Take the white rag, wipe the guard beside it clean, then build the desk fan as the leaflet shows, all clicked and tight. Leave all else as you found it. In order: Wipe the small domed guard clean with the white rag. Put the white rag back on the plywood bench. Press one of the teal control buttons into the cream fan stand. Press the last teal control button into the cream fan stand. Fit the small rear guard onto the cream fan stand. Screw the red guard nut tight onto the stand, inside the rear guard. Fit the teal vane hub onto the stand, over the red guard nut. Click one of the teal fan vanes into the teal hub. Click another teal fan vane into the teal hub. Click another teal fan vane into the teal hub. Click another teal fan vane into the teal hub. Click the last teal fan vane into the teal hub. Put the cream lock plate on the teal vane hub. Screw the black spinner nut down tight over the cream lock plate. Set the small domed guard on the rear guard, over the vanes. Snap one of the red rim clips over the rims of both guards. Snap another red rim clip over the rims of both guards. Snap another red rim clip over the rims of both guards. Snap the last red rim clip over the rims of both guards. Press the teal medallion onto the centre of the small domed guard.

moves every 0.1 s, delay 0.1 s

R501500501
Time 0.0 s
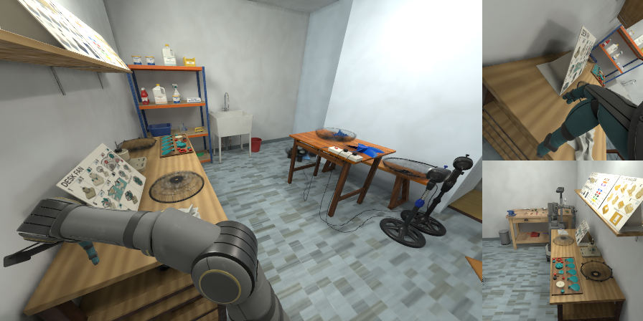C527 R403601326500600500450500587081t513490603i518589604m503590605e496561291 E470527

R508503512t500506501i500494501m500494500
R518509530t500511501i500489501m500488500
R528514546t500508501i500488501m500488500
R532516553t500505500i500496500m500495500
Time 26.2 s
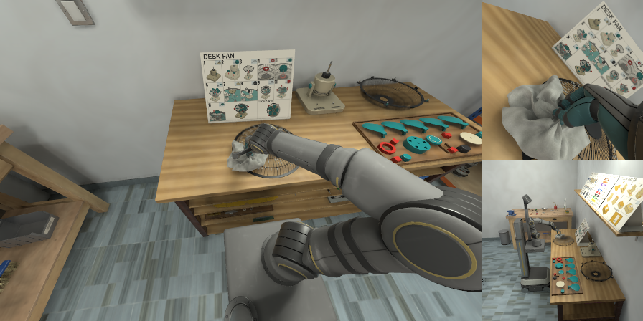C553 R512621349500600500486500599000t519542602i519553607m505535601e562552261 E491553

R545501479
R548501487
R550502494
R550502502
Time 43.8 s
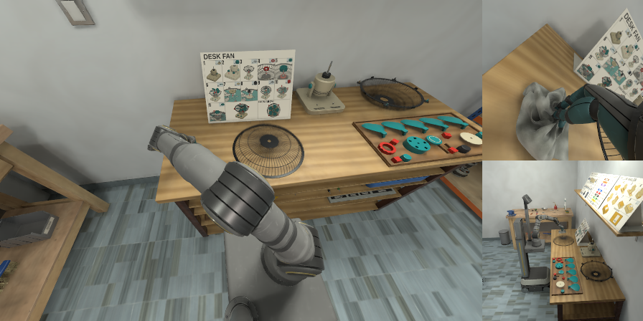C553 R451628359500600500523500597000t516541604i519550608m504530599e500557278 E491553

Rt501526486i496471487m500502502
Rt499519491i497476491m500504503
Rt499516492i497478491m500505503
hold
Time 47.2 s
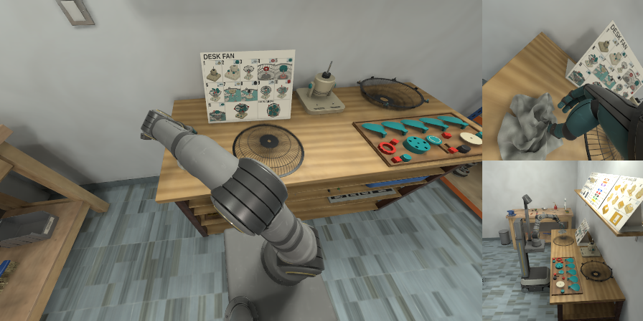C553 R452611359500600500523500597040t513513605i517566606m503566605e505554278 E491553

R501479500
R501490501t500499500
R501496501
hold
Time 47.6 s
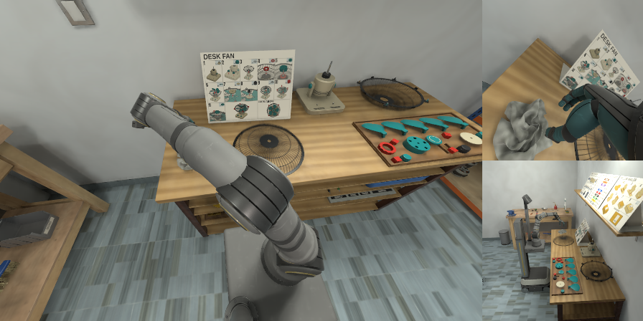C553 R452604358500600500523500597045t513511604i517568605m503568605e506554279 E491553

hold
hold
B500496500
B501488500
B501479500
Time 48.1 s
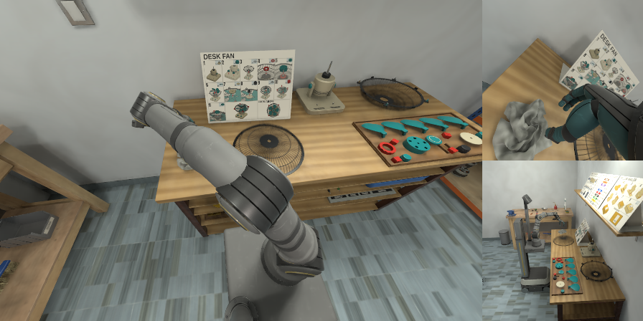C553 R452604359500600500523500597045t513511605i517568605m503568605e507553279 E492553

B502471500
B502464500
B503456499
B503449499
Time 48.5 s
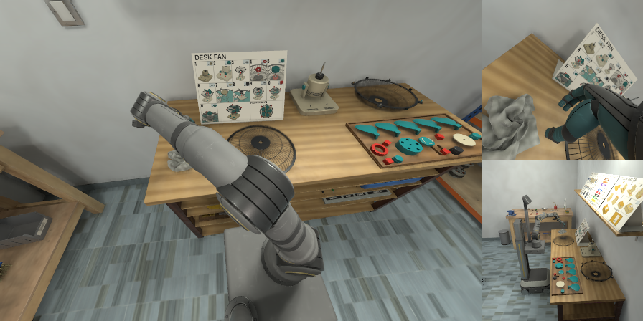C553 R452603359500600500523500597045t513511605i517568605m503568605e509553279 E492553

B503443499
B504438500
B504434500
B504431499
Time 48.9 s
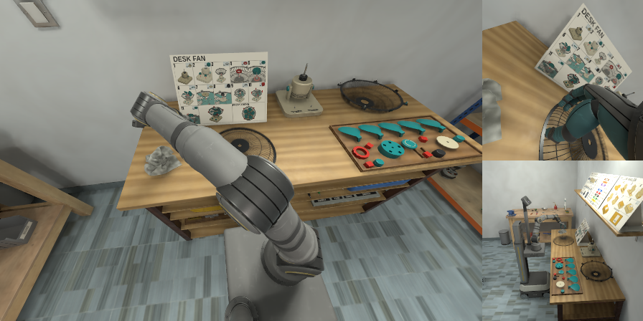C553 R452603359500600500523500597045t513511605i517568605m503568605e510553279 E492553

B504428499
B505427499
B505426499
B504427499
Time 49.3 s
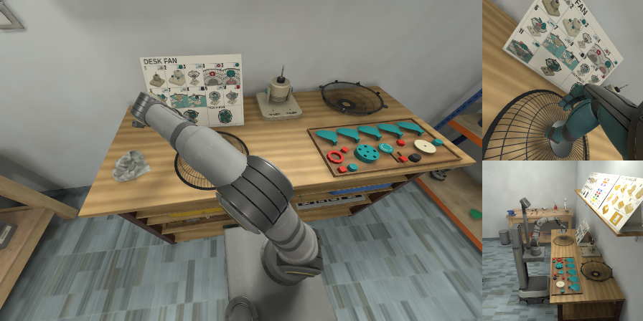C553 R452603359500600500523500597045t513511605i517568605m503568605e509554279 E491553

B504429500
B504432500
B504436499
B504441499
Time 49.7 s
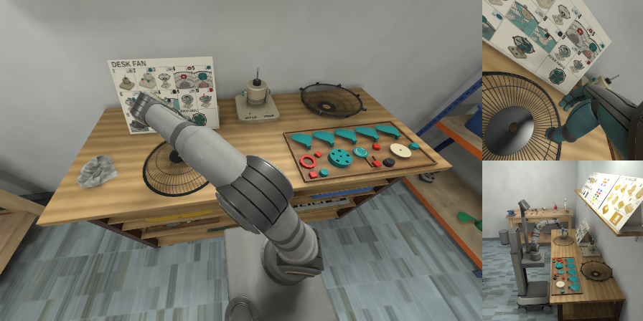C553 R452603359500600500523500597045t513511605i517568605m503568605e505554279 E491553

B503446500
B503452500
B502459499
B502467499
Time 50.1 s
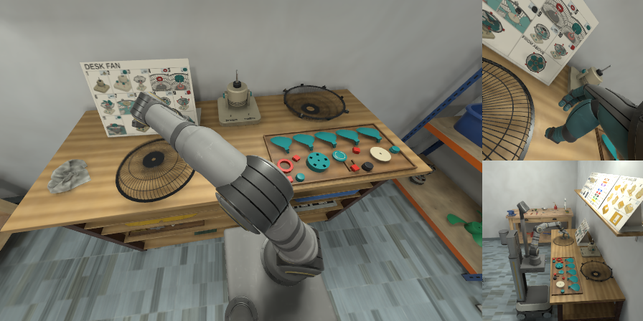C553 R452603359500600500523500597045t513511605i517568605m503568605e505554279 E491553

B502476500
B501484500
hold
hold
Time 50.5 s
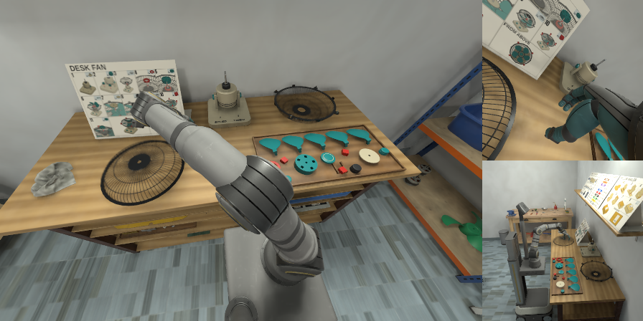C553 R452604358500600500523500597045t513511605i517568605m503568605e505554278 E491553

hold
hold
hold
R501498501
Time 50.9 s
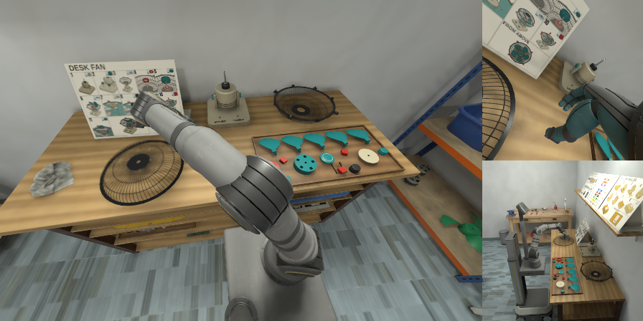C553 R452603359500600500523500597045t513511605i517568605m503568605e506554279 E491553

R501493500e500493500
R501484500e500484500
R501475500e500477500
R501470501e500475500
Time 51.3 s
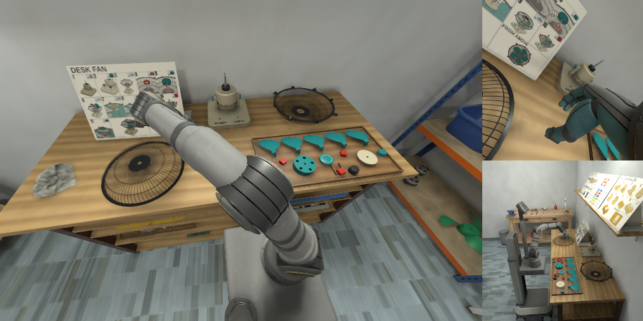C553 R452603358500600500523500597045t513511605i517568605m503568605e506553278 E491553

R501470501e500475500
R501472501e500475500
R501475501e500475500
R501479501e500475500
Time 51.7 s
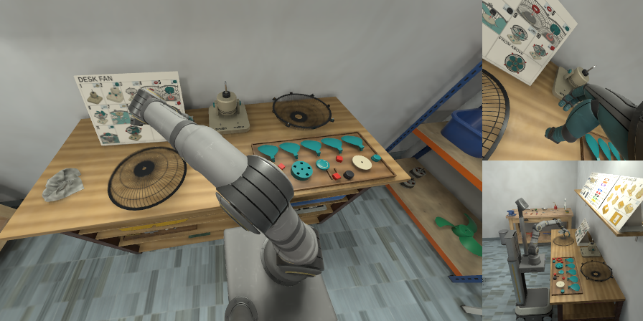C553 R452602359500600500523500597045t513511605i517568605m503568605e506554279 E491553

R501487500e500480500
hold
hold
R501499501
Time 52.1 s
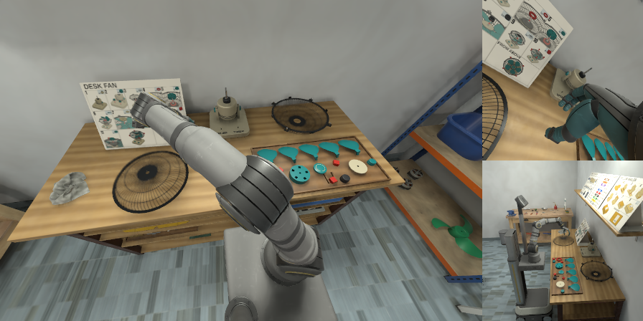C553 R452604358500600500523500597045t513511605i517568605m503568605e506553279 E491553

hold
hold
R519492510500499500500
R537487519
R553491527500498500500
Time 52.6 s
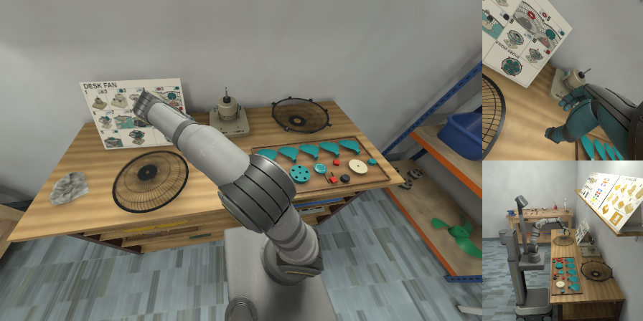C553 R457601361500600500522500597045t513511605i517568605m503568605e509552279 E491553

R556501528
R557508529500498500500
R558510529500498500500
R559511528500498500500
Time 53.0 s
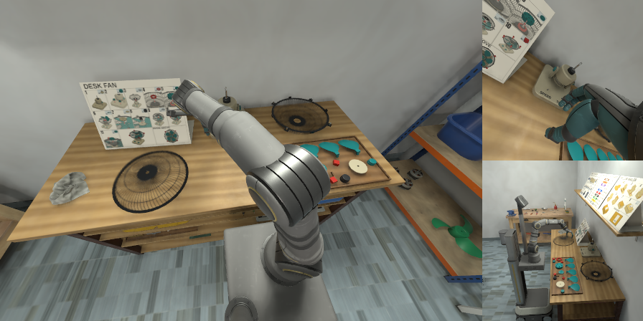C553 R477603372500600500520500598045t513511605i517568605m503568605e518549280 E491553

R559511526500498500500
R560511525500498500500
R560511524500498500500
R560511523500498500500
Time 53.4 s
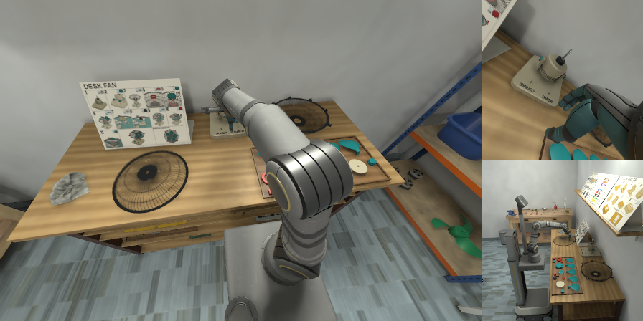C553 R499607381500600500517500599045t513511605i517568605m503568605e524548282 E491553

R561511521500498500500
R562511519500498500500
R562512517501498500500
R563512514501498500500
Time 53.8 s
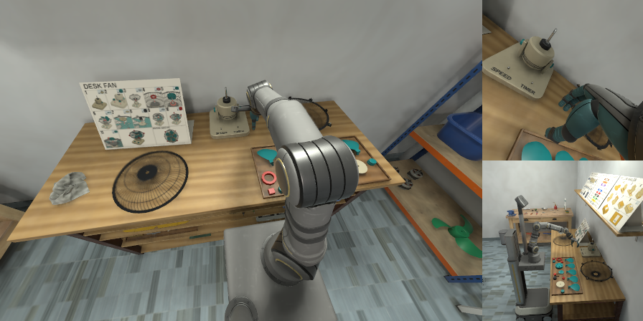C553 R521612387500600500515500599045t513511605i517568605m503568605e526548285 E491553

R563512512500497500500
R564512510500497500500
R564512507
R564512504500498500500
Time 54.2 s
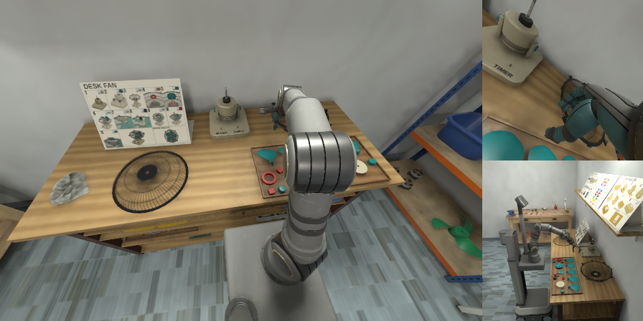C553 R544616391500600500511500599045t513511605i517568605m503568605e530549290 E491553

R564512501500498500500
R564512498500497500500
R564512496
R563512493501497499500e517508517
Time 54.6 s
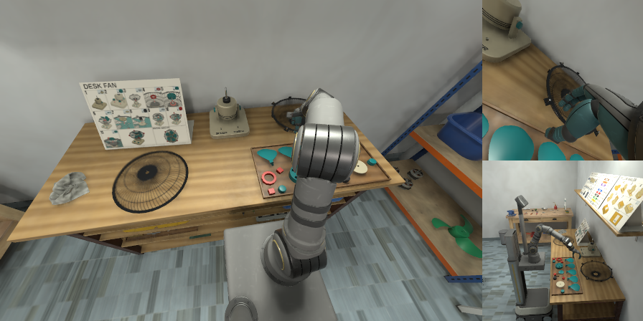C553 R567621391499600499509501600045t513511605i517568605m503568605e536552297 E491553

R563512490
R562512488500497499500
R562512485500498500500
R561512484500498500500
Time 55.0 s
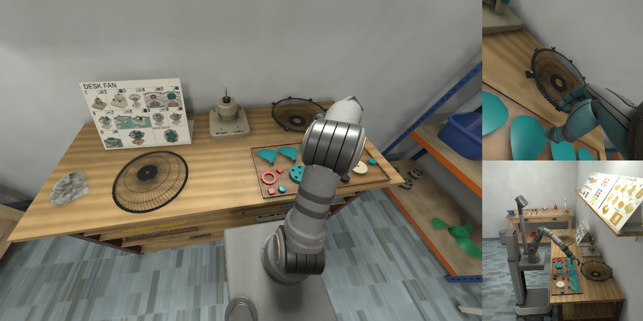C553 R587624387500600500506500600045t513511605i517568605m503568605e541554301 E491553

R561511482500498500500
R560511480500498500500
R560511478500498500500
R560512477500498500500
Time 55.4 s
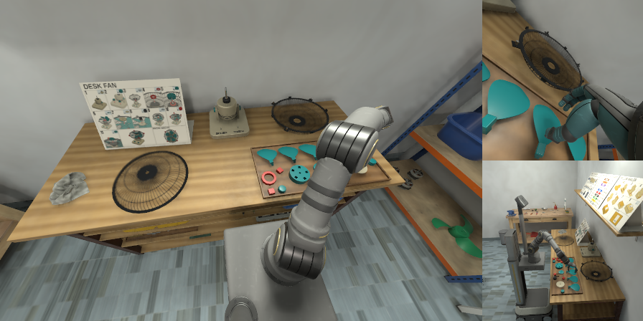C553 R611629379499600500503500600045t513511605i517568605m503568605e555561307 E491553

R559511476500498500500
R559511476500498500500
R558511475500498499500
R558511474501498499500
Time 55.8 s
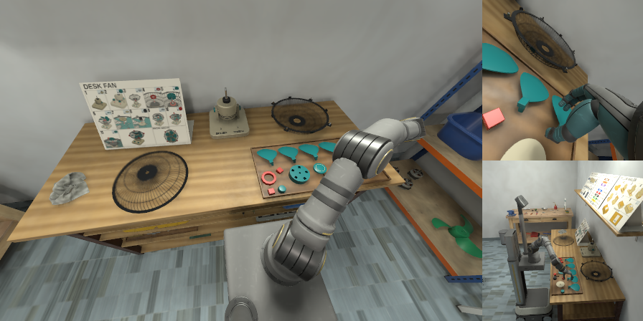C553 R633633370499600499500501600045t513511605i517568605m503568605e569570308 E491553

R555511475501498499500
R543508480
R527505488500499500500
R513502494
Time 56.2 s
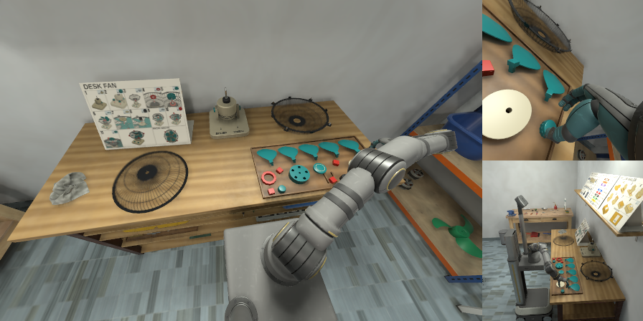C553 R649636363500600500498500600045t513511605i517568605m503568605e582582305 E491553

hold
R501500500
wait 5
R499499500
R498499500
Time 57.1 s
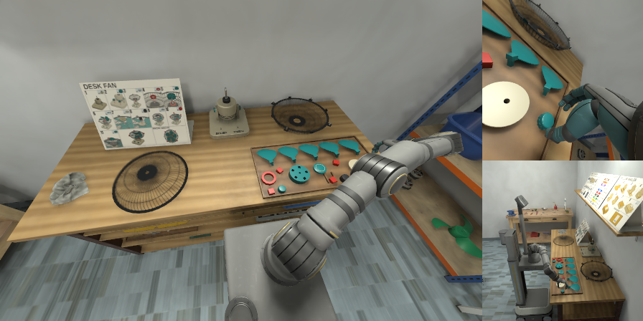C553 R651637362500600500498500600045t513511605i517568605m503568605e583583305 E491553

hold
hold
hold
R500510502
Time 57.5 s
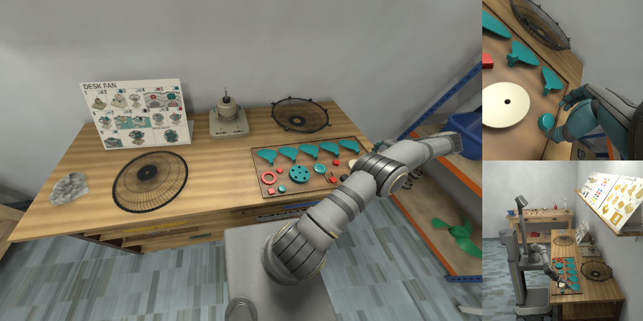C553 R650637362500600500498500600045t513511605i517568605m503568605e583583305 E491553

R500520503
R500525503
R500521501
R500515500
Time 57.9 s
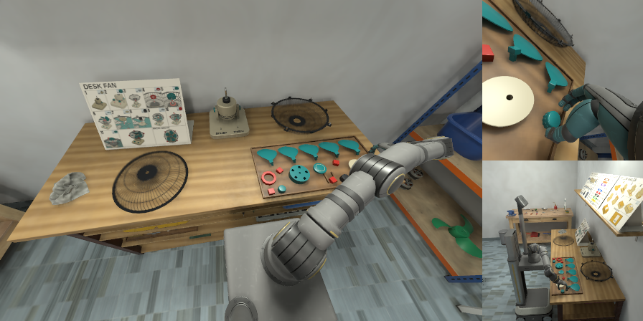C553 R650644363500600500498500600045t513511605i517568605m503568605e583585306 E491553

R500511500
R499507501
hold
hold
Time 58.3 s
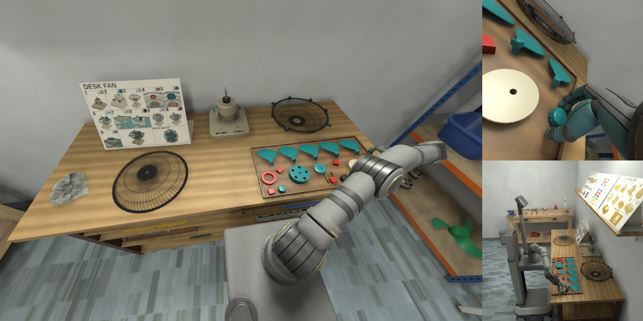C553 R650647363500600500498500600045t513511605i517568605m503568605e584586306 E491553

Rt500503500i500497500m500497500
Rt500509500i500492500m500491500
Rt500512500i500488500m500488500
Rt500512500i500487500m500488500
Rt500511500i500494500
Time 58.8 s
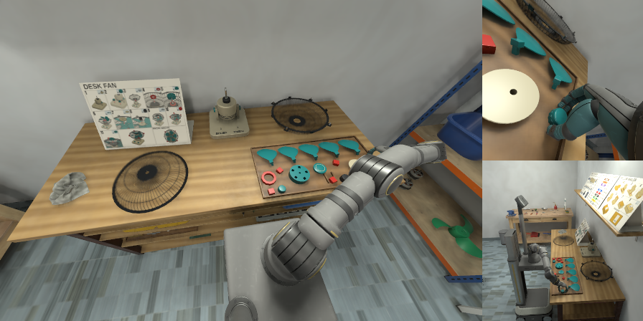C553 R650647363500600500498500600028t513519605i517559606m503559606e584586306 E491553

Rt500502499i500498499m500499499
R500500500t501509497i500495498m500498498
Rt501515495i500490497m500496497
Rt501517495m500495498
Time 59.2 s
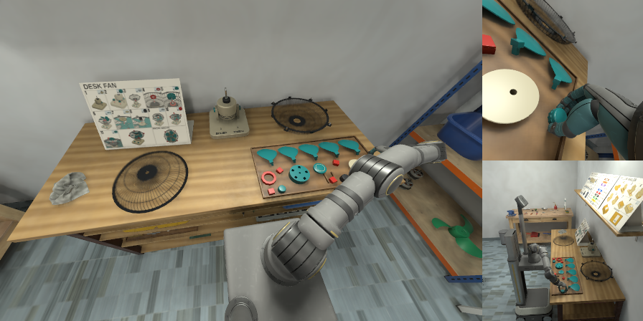C553 R650647363500600500498500600026t513519605i518557605m503558605e584586306 E491553

Ri500488497m500494499
hold
Rm501494498
Rt502516496
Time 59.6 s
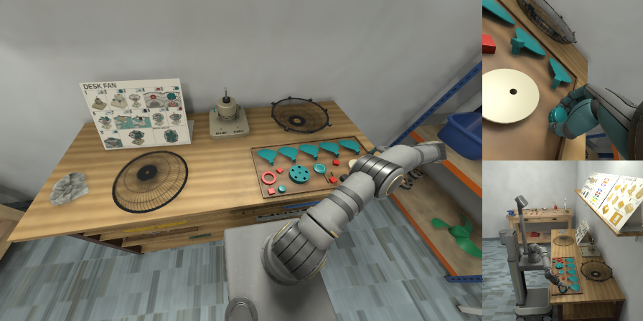C553 R650647363500600500498500600024t512521604i519557606m503557606e584586306 E491553

hold
R497497501
R484485505500499500500e485482505
R468472510500498500500e473467507
